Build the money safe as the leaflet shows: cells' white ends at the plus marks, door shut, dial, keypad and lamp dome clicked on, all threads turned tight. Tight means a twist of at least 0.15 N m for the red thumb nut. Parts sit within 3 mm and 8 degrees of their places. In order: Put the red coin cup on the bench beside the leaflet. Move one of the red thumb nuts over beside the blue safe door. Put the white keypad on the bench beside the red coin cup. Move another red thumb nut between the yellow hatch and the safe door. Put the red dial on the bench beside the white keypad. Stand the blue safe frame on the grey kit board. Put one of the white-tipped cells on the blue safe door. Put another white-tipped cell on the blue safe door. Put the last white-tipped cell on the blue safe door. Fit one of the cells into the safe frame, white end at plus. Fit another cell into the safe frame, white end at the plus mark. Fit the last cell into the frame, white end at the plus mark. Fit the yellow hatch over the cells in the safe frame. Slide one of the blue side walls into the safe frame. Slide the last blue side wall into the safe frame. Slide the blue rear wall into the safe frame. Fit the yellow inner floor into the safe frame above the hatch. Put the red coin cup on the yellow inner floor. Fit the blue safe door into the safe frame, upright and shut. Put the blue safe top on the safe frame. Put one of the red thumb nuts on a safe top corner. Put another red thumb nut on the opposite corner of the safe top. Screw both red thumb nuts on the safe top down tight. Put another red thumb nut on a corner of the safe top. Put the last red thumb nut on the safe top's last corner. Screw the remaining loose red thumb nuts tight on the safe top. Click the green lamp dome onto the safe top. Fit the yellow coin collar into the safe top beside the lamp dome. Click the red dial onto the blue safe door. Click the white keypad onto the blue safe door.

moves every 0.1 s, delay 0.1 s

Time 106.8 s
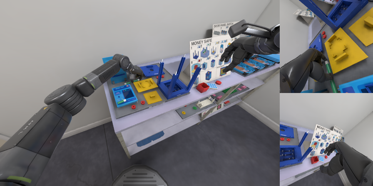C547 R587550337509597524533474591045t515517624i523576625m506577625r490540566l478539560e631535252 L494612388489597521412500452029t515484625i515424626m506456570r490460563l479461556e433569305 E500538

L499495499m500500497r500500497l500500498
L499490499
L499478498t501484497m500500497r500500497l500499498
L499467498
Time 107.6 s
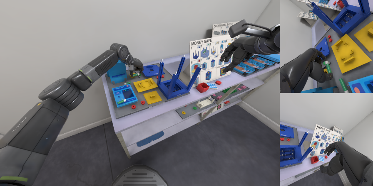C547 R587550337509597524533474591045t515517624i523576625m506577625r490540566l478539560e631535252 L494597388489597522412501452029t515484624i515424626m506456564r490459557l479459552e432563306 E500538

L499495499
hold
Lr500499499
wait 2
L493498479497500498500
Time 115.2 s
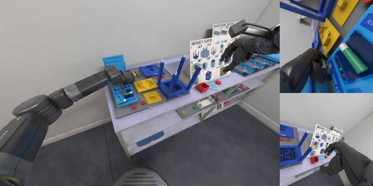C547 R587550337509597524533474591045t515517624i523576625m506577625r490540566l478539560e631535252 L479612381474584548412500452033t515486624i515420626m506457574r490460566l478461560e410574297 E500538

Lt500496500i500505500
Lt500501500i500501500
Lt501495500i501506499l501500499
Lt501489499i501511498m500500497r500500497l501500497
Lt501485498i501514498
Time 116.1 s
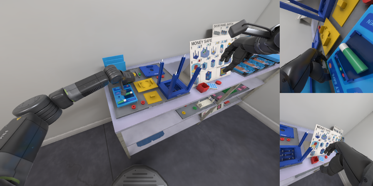C547 R587550337509597524533474591045t515517624i523576625m506577625r490540566l478539560e631535252 L479612381474584548412500452029t515484624i515424625m506457570r490460562l479461556e410574297 E500538

L499491499m500500497r500500497l500499498
L499480499
L499471499i502515497m500500497r500499498l500499498
L499467499
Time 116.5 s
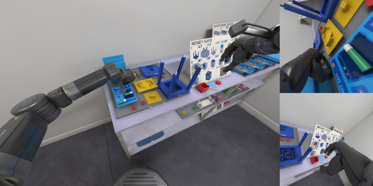C547 R587550337509597524533474591045t515517624i523576625m506577625r490540566l478539560e631535252 L479606381474584548412500452029t515484625i514424626m506457566r490460558l479460553e409571298 E500538

L499470499
L499478499m500499498r499499499l500499499
L500488499
hold
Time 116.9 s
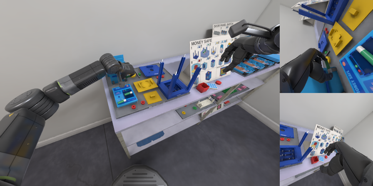C547 R587550337509597524533474591045t515517624i523576625m506577625r490540566l478539560e631535252 L478598380474584548412500452029t515484625i515424625m506456563r490459557l478459552e409568299 E500538

Lr500499499
hold
hold
L489494484484500491500
L481490469469500483500
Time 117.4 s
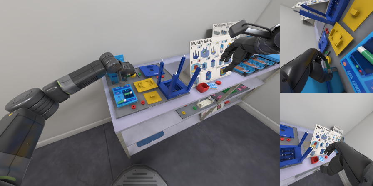C547 R587550337509597524533474591045t515517624i523576625m506577625r490540566l478539560e631535252 L479598380475584547412500452029t515484625i515424625m506456563r490458556l478458551e410567299 E500538

L477490464462500479500
L481498467466500481500
L488508479478500488500
L495515490490500494500e496507496
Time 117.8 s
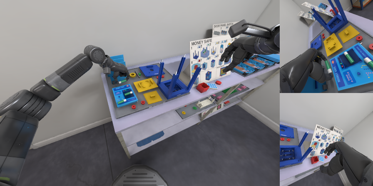C547 R587550337509597524533474591045t515517624i523576625m506577625r490540566l478539560e631535252 L472597366498600505412500452029t515484625i515424625m506456563r490458556l478458551e405567296 E500538

L499513497
L499507499
L499502499
hold
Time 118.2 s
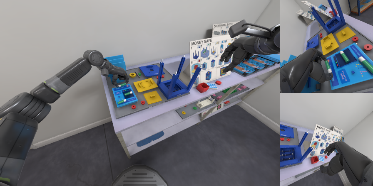C547 R587550337509597524533474591045t515517624i523576625m506577625r490540566l478539560e631535252 L472601365501600500412501452029t515484625i515424625m506456563r490458556l478458551e403569295 E500538

hold
hold
L500504499500499501500
L500509499499499501500
L500510499499499501500
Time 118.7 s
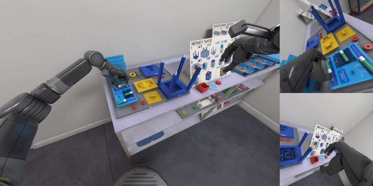C547 R587550337509597524533474591045t515517624i523576625m506577625r490540566l478539560e631535252 L472602365500600500413500451029t515484625i515424625m506456563r490458556l478458551e403569295 E500538

L500507499
L500503499
Lt500488498i501511498r500499500
L499499499t500496500i500504500
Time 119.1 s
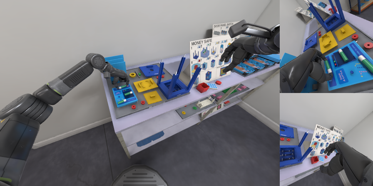C547 R587550337509597524533474591045t515517624i523576625m506577625r490540566l478539560e631535252 L472605365499600499413499451030t514484624i515424625m506456563r490458556l478458551e404571295 E500538

Lt500501500i500499500r500501500
Lt500501500i500499500r500501500
Lt500502500i500498500
Lt500502500i500498500
Lt500505500i500494500m500500502r500500501l500501501
Lt501503500i501495500m500501506r500501502l500502504
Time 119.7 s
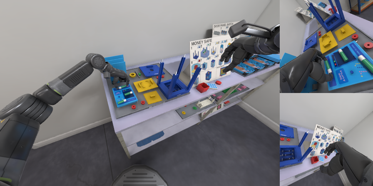C547 R587550337509597524533474591045t515517624i523576625m506577625r490540566l478539560e631535252 L472605365499600499413499451034t514487625i514421625m506456563r490458556l478458551e404571295 E500538

Lm500502507r500501506l500501503
Lm500501507l501502503
Lm500500505l501501504
Lm500499504r500500502
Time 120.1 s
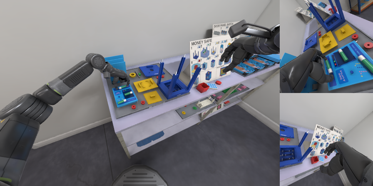C547 R587550337509597524533474591045t515517624i523576625m506577625r490540566l478539560e631535252 L472605365499600499413499451038t515490625i515416626m506457571r490460562l478461555e404571295 E500538

L499497499r500500502l500499503
L499487499r500500502l500500502
L499476499r500500502
L500470499r500500502
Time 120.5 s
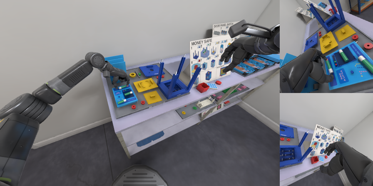C547 R587550337509597524533474591045t515517624i523576625m506577625r490540566l478539560e631535252 L472603365499600499413499451039t515490625i515416626m506456574r490460564l478461559e404570295 E500538

L500472499
L500479499
L499488500
L499495499
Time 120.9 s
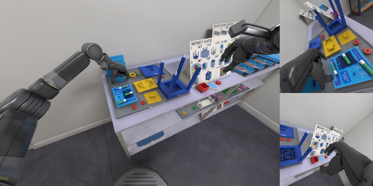C547 R587550337509597524533474591045t515517624i523576625m506577625r490540566l478539560e631535252 L472593365499600499413499451039t515490625i515416626m506456574r490460566l478461560e404565296 E500538

hold
hold
hold
R478489508498495500500t500503500i500497500m500497500 L479484489503486499500
R456480518496489499500t500504500i500498500m500498500 L458469479506473498500
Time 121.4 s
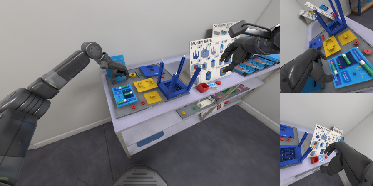C547 R587550337509597524533474591045t515517624i523576625m506577625r490540566l478539560e631535252 L472593365499600499413499451039t515490625i515416626m506456574r490460566l478461560e404565297 E500538

R439476522494485499500t500509499i500496499m500496499r500500498l501501498 L443459473508464497500e443483459
R436481520494485498500t500504500i500496500m500496500r500500501l501500500 L443460472507464497500
R437489518494486499500t500504500i500496500m500495500r500500501e465475537 L447460472507464497500
R437497516494485500500t500502500i500497500m500496500r500500501l500500501 L448459472507463497500
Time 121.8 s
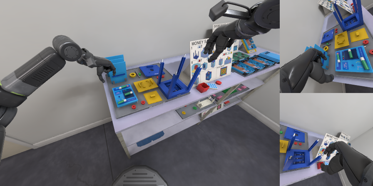C547 R568543345507598519517480597034t515524624i523572625m506572625r490540565l479539559e622525266 L454580357501600508440507420039t515490625i515416626m506456574r490460566l478461560e386560283 E500538

R437505511495485500500t500503500i500496500m500495500 L448460473507463497500
R437512507495486500500i500499500m500499500 L448460474506464497500
R437518503495486500500t500506499i500497500m500497499r500500498l500500498e465495529 L448460473506464498500
R438521501495487501500t500499500i501500500m500499500r499500500l500500499 L449461474506465498500
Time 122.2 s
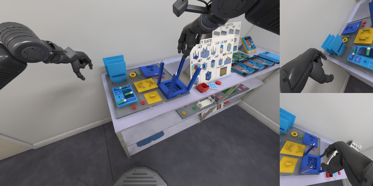C546 R543545350505599512498489599027t515526624i523568625m506567625r490540566l479539560e607520280 L433565347499598518485518403039t515490625i515416626m506456574r490460566l478461560e374554269 E500538

R440525496495487501500t500504499i500497499m500497499r500500499 L457466478505470498500
R442528493495487501500t500499501i500499500m500500501r500500501l500500501 L468474483504476499500
R444532490495488501500t500503500i500499500m500499500e468508522 L481483490502485500500
R447535489496488501500t500508498i499496499m500497499r500501498l500500498e469509520 L491491494501492500500
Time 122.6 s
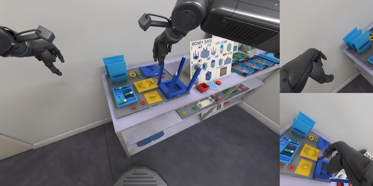C546 R519555349503600505480496598022t515529624i524566625m506565625r490540565l479539559e595521291 L416552339493597524526525407039t515490625i515416626m506456574r490460566l478461560e371550262 E500538

R449537486496489501500t500498500i500500501m500501500r500500501l501500500e468511519 L497496497
R449539483496489501500i500501501r500500501 L500497498
R452542482496490501500
R455541482496490502500l500500501
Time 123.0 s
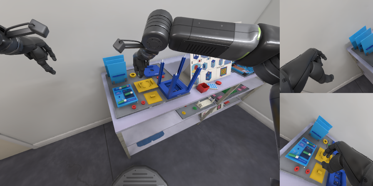C547 R498569344502600499465502594021t515529624i523566626m506566625r490540566l479539559e582525298 L413550337492597525533526409039t515490625i515416626m506456574r490460566l478461560e371549261 E500538

R457543480496490502500
R459542480497491501500e468520512
R469537484498493501500e474518509
R480529490499496501500e483515506
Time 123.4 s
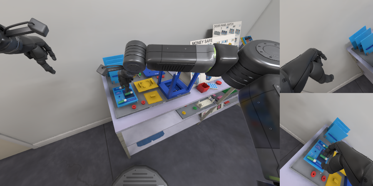C547 R480586337501600494453506588024t515527624i524566626m506567625r490540566l479539560e570533304 L413549337492597525532526409039t515490625i515416626m506456574r490460566l478461560e371549261 E500538

R492519495499498501500e493510503
R499509498e498505501
R501502499
hold
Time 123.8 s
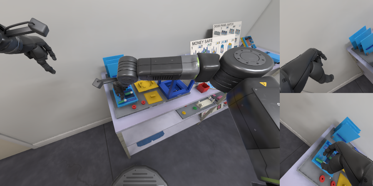C547 R475595334501600492450507586024t515527624i524566626m506567625r490540566l479539560e566537305 L413549337492597525532526409039t515490625i515416626m506456574r490460566l478461560e371549261 E500538

hold
hold
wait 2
R502498499 L502498499
L503498499
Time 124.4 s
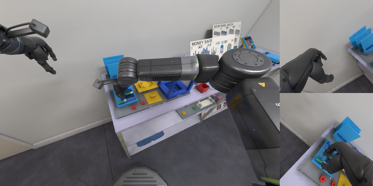C546 R475596334501600492450507586024t515527624i524566626m506567625r490540566l479539560e566538306 L413550337492597525532526409039t515490625i515416626m506456574r490460566l478461560e371549261 E500538

hold
hold
hold
R502510500
R503521500
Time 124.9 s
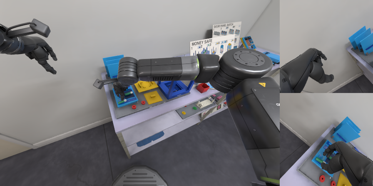C546 R475596334501600492450507586024t515527624i524566626m506567625r490540566l479539560e566538306 L414550337492597525532526409039t515490625i515416626m506456574r490460566l478461560e371549262 E500538

R503526499500501500500
R502521499
R501512499
hold
